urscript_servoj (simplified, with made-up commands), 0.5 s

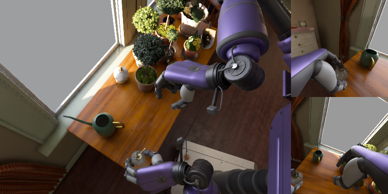R joints 114 37 -89 139 73 -101 128, 570 -161 327, 9 17 -98, 90 -44 0, 25, tips 26 46 217, 37 121 220, 1 74 127, -20 70 116, -39 68 105. L joints 16 7 -48 132 -30 -106 96, 618 74 63, 44 -37 -82, -64 -77 0, 63, tips 26 -38 217, 42 -127 219, 11 -127 219, -17 -72 100, -38 -72 90. Torso joints 396. Camera 599 203 1062, 8 -42 -90, -95 -30 5
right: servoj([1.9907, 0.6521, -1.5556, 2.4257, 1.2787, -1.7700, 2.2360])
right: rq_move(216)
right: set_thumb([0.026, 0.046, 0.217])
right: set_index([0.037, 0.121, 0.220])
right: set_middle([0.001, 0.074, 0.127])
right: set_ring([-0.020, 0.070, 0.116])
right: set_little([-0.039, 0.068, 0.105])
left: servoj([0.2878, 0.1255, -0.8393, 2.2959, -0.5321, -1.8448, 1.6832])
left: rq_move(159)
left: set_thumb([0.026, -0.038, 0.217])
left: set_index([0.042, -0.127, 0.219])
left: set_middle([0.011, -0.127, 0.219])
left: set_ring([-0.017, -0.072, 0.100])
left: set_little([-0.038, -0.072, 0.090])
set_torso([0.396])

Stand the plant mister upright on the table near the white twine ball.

right: rq_move(217)
right: set_index([0.036, 0.118, 0.219])
right: set_middle([0.002, 0.075, 0.129])
right: set_ring([-0.020, 0.070, 0.115])
right: set_little([-0.037, 0.068, 0.105])
left: servoj([0.4842, 0.0229, -0.7702, 2.3286, -0.4046, -2.0097, 1.5077])
left: rq_move(182)
left: set_thumb([0.029, -0.068, 0.211])
left: set_index([0.040, -0.112, 0.216])
left: set_middle([0.010, -0.113, 0.215])
left: set_ring([-0.018, -0.075, 0.098])
left: set_little([-0.038, -0.073, 0.089])
